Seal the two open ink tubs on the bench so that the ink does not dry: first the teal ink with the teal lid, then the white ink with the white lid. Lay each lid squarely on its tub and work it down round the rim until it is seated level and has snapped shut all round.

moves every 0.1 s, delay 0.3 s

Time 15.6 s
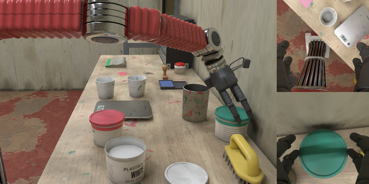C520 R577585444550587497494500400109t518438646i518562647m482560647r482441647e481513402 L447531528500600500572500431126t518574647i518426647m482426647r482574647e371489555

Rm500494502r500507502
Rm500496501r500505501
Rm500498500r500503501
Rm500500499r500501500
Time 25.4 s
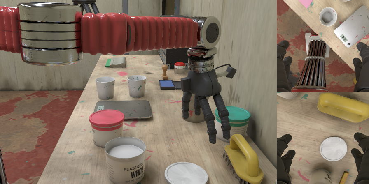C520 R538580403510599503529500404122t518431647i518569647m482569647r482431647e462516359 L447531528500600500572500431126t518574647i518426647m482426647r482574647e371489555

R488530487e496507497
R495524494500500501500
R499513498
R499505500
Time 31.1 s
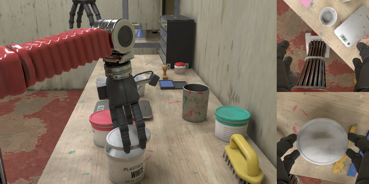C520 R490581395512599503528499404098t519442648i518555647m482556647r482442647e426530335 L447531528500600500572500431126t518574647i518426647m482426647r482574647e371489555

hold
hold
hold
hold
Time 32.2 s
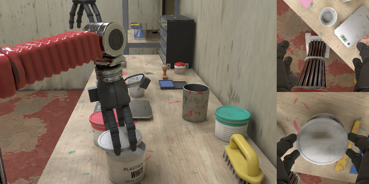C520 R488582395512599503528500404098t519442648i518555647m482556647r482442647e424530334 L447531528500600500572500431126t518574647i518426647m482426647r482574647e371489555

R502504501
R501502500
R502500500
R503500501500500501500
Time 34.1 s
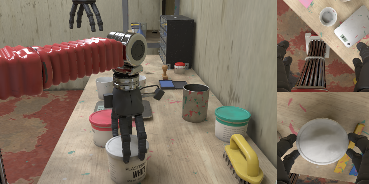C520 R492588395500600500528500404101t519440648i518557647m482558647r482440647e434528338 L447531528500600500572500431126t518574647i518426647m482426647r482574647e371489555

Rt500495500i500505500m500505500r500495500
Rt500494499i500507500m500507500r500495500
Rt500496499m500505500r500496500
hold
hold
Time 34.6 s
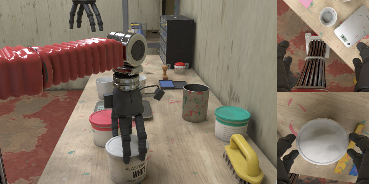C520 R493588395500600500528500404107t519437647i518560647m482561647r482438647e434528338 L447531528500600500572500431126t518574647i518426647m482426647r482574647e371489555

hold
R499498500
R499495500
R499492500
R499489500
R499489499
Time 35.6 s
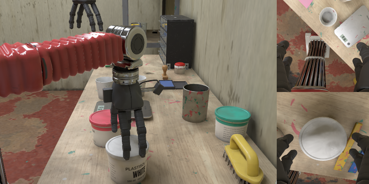C520 R492584395500600500528500404114t519435647i518565647m482565647r482435647e433527338 L447531528500600500572500431126t518574647i518426647m482426647r482574647e371489555

Rt500505500i500498500m500497500r500503500
R500499500t500509500i500494500m500493500r500507500
Rt500511500i500491500m500490500r500510500
Rt500509500i500490500m500489500r500511500
Rt500506500i500490500m500489500r500511500
Rt500504500i500490500m500495500r500505500
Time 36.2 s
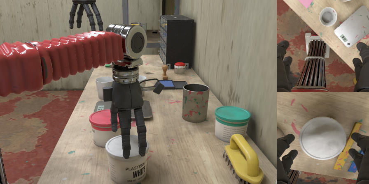C520 R492584396500600500528500404105t519441647i518561647m482561647r482439647e434527338 L447531528500600500572500431126t518574647i518426647m482426647r482574647e371489555

Rt500504500i500496500m500495500r500505500
Rt500505500i500496500m500496500r500504500
Rt500501501i500492500m500490500r500510500
Rt500520499i500464494m500464494r500536494
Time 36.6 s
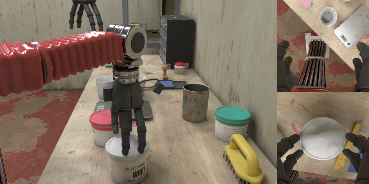C520 R492584396500600500528500404085t519449647i518549647m482550647r482450647e434527338 L447531528500600500572500431126t518574647i518426647m482426647r482574647e371489555

R500500500t500499500i500500499m500501500r500499500
R500503500t500501499i500501500m500502500r500498500
R499507499t500493500i500517502m500518502r500482502
R499510499t500497500i500510500m500510500r500491500
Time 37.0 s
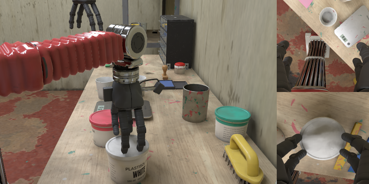C520 R492584396500600500528500404068t519455647i518539647m482538646r482462646e434527338 L447531528500600500572500431126t518574647i518426647m482426647r482574647e371489555

R499512499i500508500m500508500r500492500
R499515498i500509500m500509500r500490500
R500515498i500509501m500509501r500488501e499504500
Ri500510501m500510501r500486501
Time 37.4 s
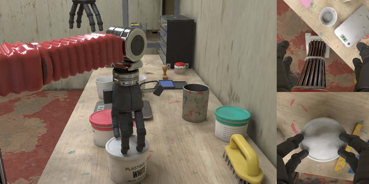C520 R492585396501600500528500404070t519454647i518541646m482540646r482462646e434527338 L446531528500600500572500431126t518574647i518426647m482426647r482574647e371489555

R500512497i500511501m500511502r500484502
R500506497500500501500t500498500i500512501m500512502r500483502
R500501497t500497500m500513501r500482501
R500496498t500499500i500509500m500511500r500483500
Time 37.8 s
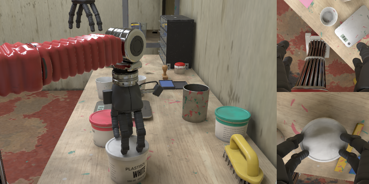C520 R492586396501600500528500404071t519455647i518542646m482542645r482461645e434527338 L446531528500600500572500431126t518574647i518426647m482426647r482574647e371489555

R499494499500511500500i500498500m500508500r500487500
R499494500500531500500t500501500i500494500m500498500r500501500e499504500
R499497500500546499500m500494500r500509500e498506500
R500499499500553499500i500496500m500492500r500511500
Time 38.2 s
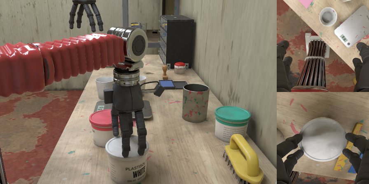C520 R492585396500600500526500404085t519453647i518553647m482553647r482445647e434527338 L447531528500600500572500431126t518574647i518426647m482426647r482574647e371489554

R500499499500555500500e500501500
R500498500500554500500
R499499500500553500500e500505501
R499499500500552500500
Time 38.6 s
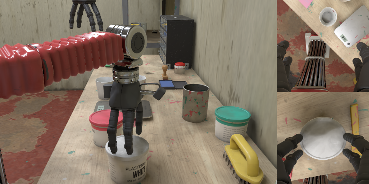C520 R492584396500600500459500409078t519454647i518547647m482548647r482451647e434528338 L447531528500600500572500431126t518574647i518426647m482426647r482574647e371489555

R500501499500539500500
R500505499500519500500
R500509500e499504500
R499511500
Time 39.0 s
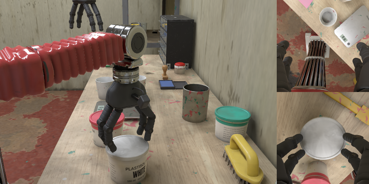C520 R492584396500600500407500463078t519454647i518547647m482547647r482453647e434529338 L447531528500600500572500431126t518574647i518426647m482426647r482574647e371489555

R499513499i500499500m500499500
R499514500
R499515500i500499501
Rt500506500i500485500m500485500r500514500
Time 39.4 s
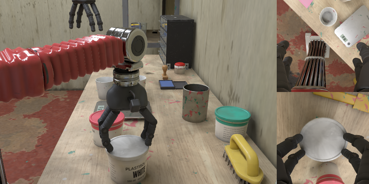C520 R492585396500600500404500472078t519454647i518547646m482547646r482453646e434530339 L446531528500600500572500431126t518574647i518426647m482426647r482574647e371489555

R499512500t500517498i500471497m500471497r500528497
R499506500t500516498i500472497m500473497r500527497
R500500499t500510499i500483499m500484499r500517499
R499493498t500501501i500503502m500503502r500497502
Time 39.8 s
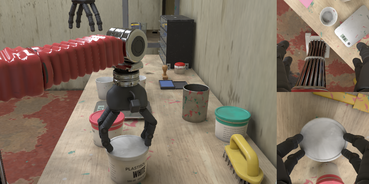C520 R492586396500600500404500472076t519455647i518547646m482547646r482453646e434530339 L446531528500600500572500431126t518574647i518426647m482426647r482574647e371489555

R497490498t500496502i500514503m500514503r500486503
R498492500t500492501i500515502m500515502r500485502
R500497500t500491501i500514501m500514501r500486501
Rt500491500i500511500m500511500r500489500
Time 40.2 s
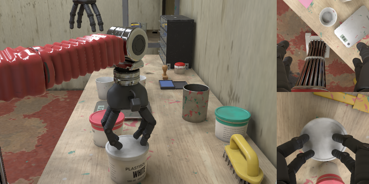C520 R492584395500600500404500472050t519465646i518531646m482530646r482469646e434529338 L447531528500600500572500431126t518574647i518426647m482426647r482574647e371489554

hold
hold
R499492500t500500499r500499500
R500483500t500497500i500504500m500504500r500496500
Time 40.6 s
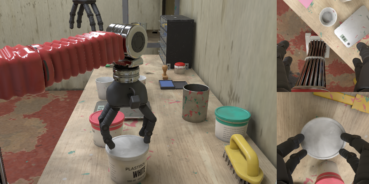C520 R492583396500600500404500472073t519455647i518544647m482544647r482456647e434529338 L447531528500600500572500431126t518574647i518426647m482426647r482574647e371489554

R500471500t500493500i500507500m500507500r500493500
R499462499t500490500i500510500m500510500r500490500
R499455499t500489500i500511500m500511500r500489500e506484501
R499451500t500489500i500512500m500512500r500488500e506476500
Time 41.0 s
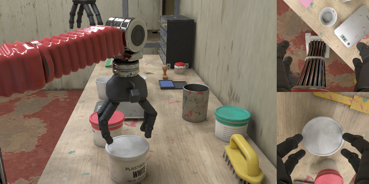C520 R492576396500600500404500472082t519451647i518549647m482549647r482451647e434528338 L447531528500600500572500431126t518574647i518426647m482426647r482574647e371489555

R499453500t500489500i500512500m500512500r500488500e507477501
R500459500t500489500i500512500m500512500r500488500e507481503 Le500500500
R500468500t500489500i500511500m500511500r500489500e505484502 Le500501500
R500479500e502487501
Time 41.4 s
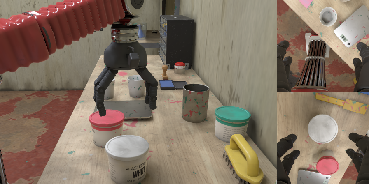C520 R492557396500600500404500472110t519437647i518563647m482563647r482437647e437520339 L447531528500600500572500431126t518574647i518426647m482426647r482574647e371489555

R499489499
Ri500501500m500501500r500499500
R500499500
R500499500
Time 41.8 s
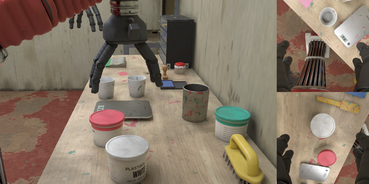C520 R492547396500600500404500472126t519426647i518574647m482574647r482426647e439515340 L447531528500600500572500431126t518574647i518426647m482426647r482574647e371489554

hold
hold
hold
hold
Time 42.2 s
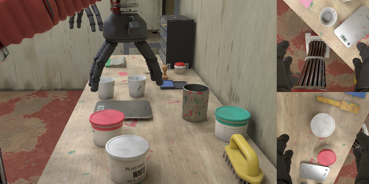C520 R492547396500600500404500472126t519426647i518574647m482574647r482426647e439515340 L447531528500600500572500431126t518574647i518426647m482426647r482574647e371489554

hold
hold
hold
hold
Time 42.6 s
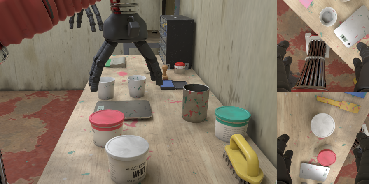C520 R492547396500600500404500472126t519426647i518574647m482574647r482426647e439515340 L447531528500600500572500431126t518574647i518426647m482426647r482574647e371489555

hold
hold
hold
hold
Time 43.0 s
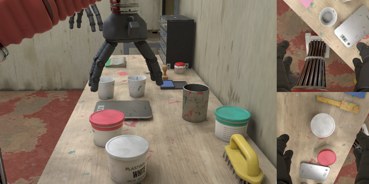C520 R492547396500600500404500472126t519426647i518574647m482574647r482426647e439515340 L447531528500600500572500431126t518574647i518426647m482426647r482574647e371489555

done
